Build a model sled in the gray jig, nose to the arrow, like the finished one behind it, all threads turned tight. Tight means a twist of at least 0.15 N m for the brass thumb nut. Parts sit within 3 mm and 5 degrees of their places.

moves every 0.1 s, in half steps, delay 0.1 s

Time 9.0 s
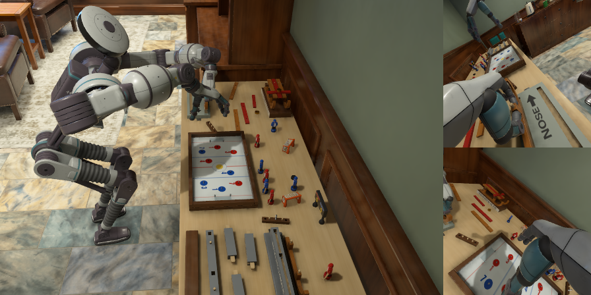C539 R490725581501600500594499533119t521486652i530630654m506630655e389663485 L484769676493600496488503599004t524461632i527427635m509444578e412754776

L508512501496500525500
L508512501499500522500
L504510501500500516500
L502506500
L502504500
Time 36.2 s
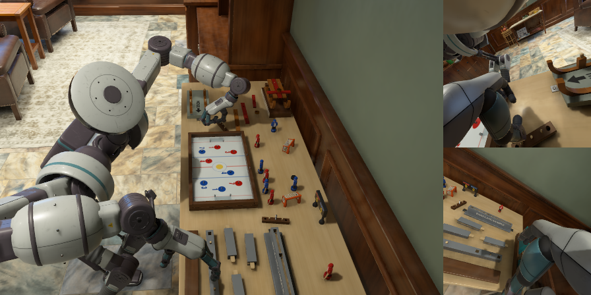C539 R482725391501600500599499484119t521486652i530630654m506630655e347663356 L495772627494600506591503540020t524470633i525414636m508446593e427696674

L502446502e500396472
L506416501e498386464
L514406500500498500500e498422472
L544426507500496500500e521456477
L569462514500494500500e549478476
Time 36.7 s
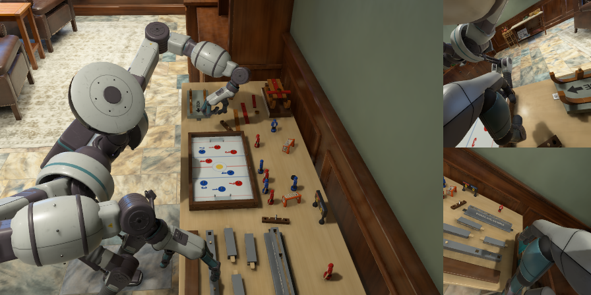C539 R482725391501600500599499484119t521486652i530630654m506630655e347663356 L497753627495600506591502541020t524470633i525414636m508446593e429673667

L565518512e554500483
L542562508500498500500e545518493
L517576503500498500500e531528501
L504572501e519528505
L498564500e511526506
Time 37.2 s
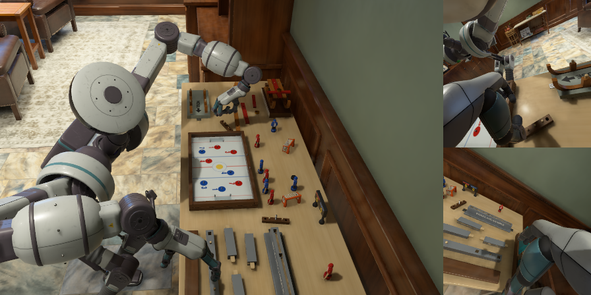C539 R482725391501600500599499484119t521486652i530630654m506630655e347663357 L509763629494600506590503544020t524470633i525414636m508446593e440677665

L498552500e509520505
L500530500e505512503
Le500506502
hold
hold
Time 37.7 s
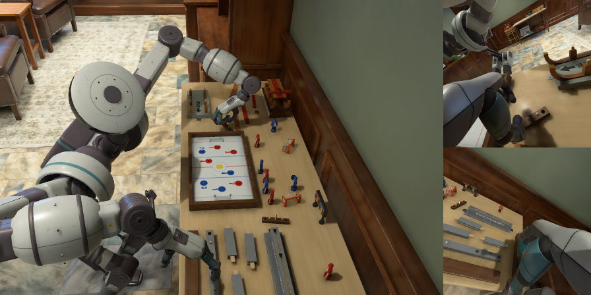C539 R482725392501600500599499484119t521486652i530630654m506630655e347663356 L509772629494600506590503544020t524470633i525414636m508446593e442680665

L500472500
L500442502500498500500e484480499
L500416502500484500500e473470498
L499408504500466500500e464472502
L501428508500448500500e455486509
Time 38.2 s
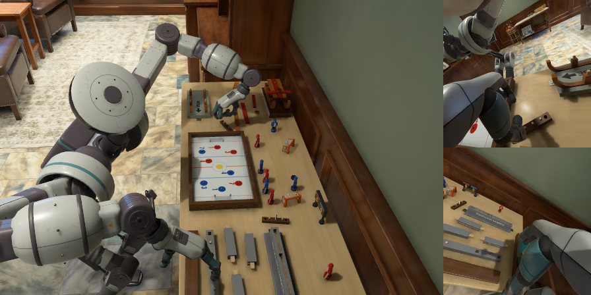C539 R482725391501600500599499484119t521486652i530630654m506630655e347663357 L509761630494600506587503548020t524470633i525414636m508446593e438676665

L502456512500434500500e450496514
L502478514498428500500e444498515
L500488512498426500500e439488510
L500496510500426500500e438480504
L500498510500426500500e435470498
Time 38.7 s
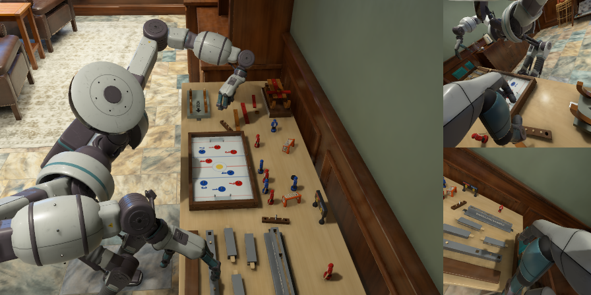C539 R482725392501600500599499484119t521486652i530630654m506630655e347663356 L509749632492600501545503589020t524470633i525414636m508446593e424673668

L500500512500426500500e432460492
L498500512500428498500e429460489
L498500512500428498500e420482496
L498500512500426498500e414506505
L500500510500426498500e412512508
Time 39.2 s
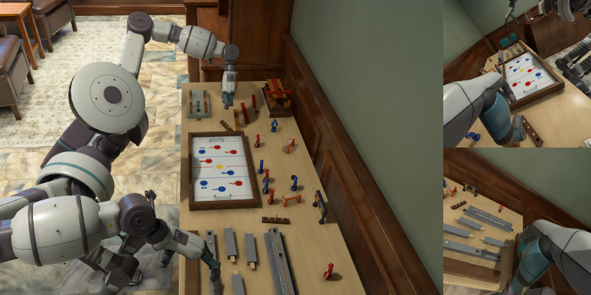C539 R482725391501600500599499484119t521486652i530630654m506630655e347663356 L509748635492600496477502597020t524470633i525414636m508446593e406665666

L500502510500428498500e415508501
L500502510502428498500e422500494
L499500508502426498500e429488485
L497498509502426498500e439466473
L497500509502428498500e459438456
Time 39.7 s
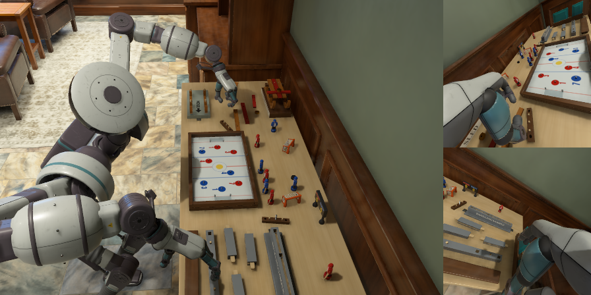C539 R482725392501600500599499484119t521486652i530630654m506630655e347663356 L510748638497600491416502554020t524470633i525414636m508446593e382663664

L499502508502430498500e481414442
L499504506502434500500e505394426
L499504504502448500500e523398426
L500506502502464498500e532416434
L500508502502472498500e539426437
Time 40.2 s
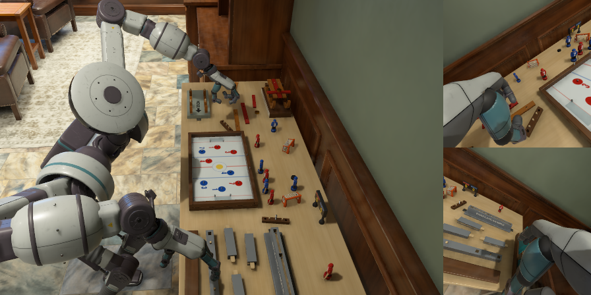C539 R482725391501600500599499484119t521486652i530630654m506630655e347663357 L509749640502600491400502503020t524470633i525414636m508446593e382643650

L498508502502474500500e548426432
L501506504502474500500e550434433
L500508502502476500500e543454449
L498514500500480500500e530476473
L498518500500482500500e521490489
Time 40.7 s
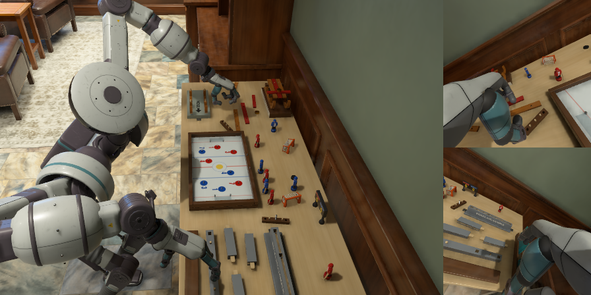C539 R482725391501600500599499484119t521486652i530630654m506630655e347663357 L509751641504600493403503476020t524470633i525414636m508446593e394625634

L501518504500482500500e516498498
L501518504500482500500e504512516
L500516502500482500500
L500516502500482500500
L501518504500484500500
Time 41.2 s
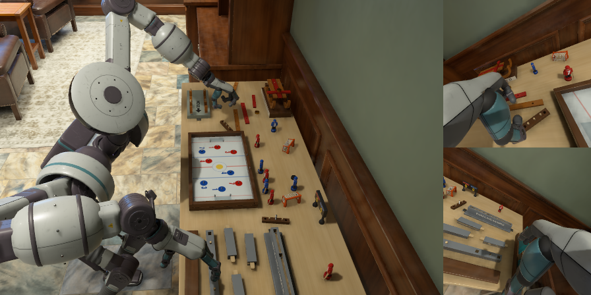C539 R482725391501600500599499484119t521486652i530630654m506630655e347663356 L509756641505600493408502460020t524470633i525414636m508446593e394630640

L501538504500488500500e481572572
L500560500502492500500e483596588
L500566500e499584571
L500558500
L502532498
